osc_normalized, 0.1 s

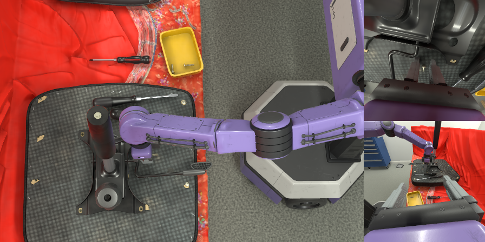R 574 -231 330, 10 96 -26, 98 -4 20, 94. L 629 264 86, -13 3 -99, 1 -100 -4, 27. Camera 616 759 1609, -5 -36 -93, -100 2 5

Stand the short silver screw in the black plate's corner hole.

[0.000, 0.000, 0.000, 0.000, 0.000, 0.000, -1.00, 0.000, 0.000, 0.000, 0.000, 0.000, 0.000, 0.43]
